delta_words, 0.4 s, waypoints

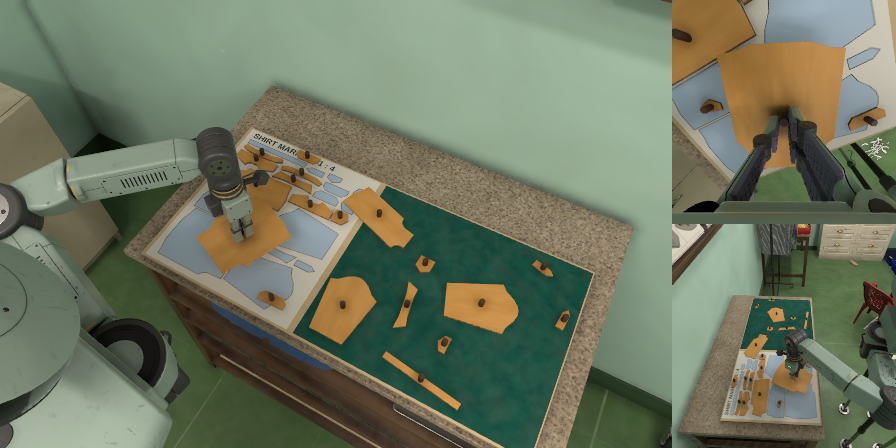R -222 956 618, 0 100 0, 56 0 -83, 11. Base. Camera 1042, -1 84 55, 100 2 0

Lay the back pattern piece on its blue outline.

R left 33 away 3 ccw 40 close 11 B500500500
